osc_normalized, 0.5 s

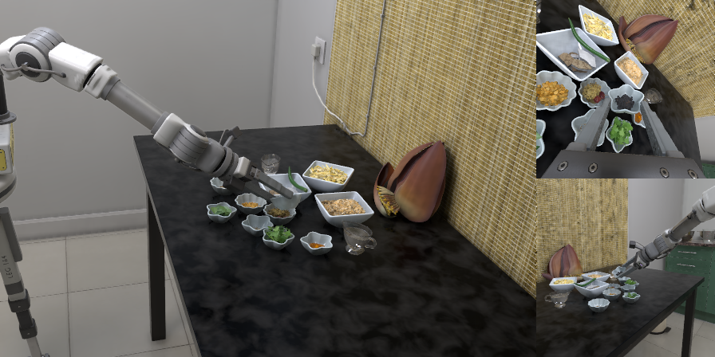R 415 726 99, 6 82 -56, 79 31 53, 54. Camera 1501 261 713, -83 34 -44, 34 94 6

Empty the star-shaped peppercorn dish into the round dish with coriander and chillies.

[-0.018, 0.036, -0.004, 0.000, -0.013, 0.005, -0.11]
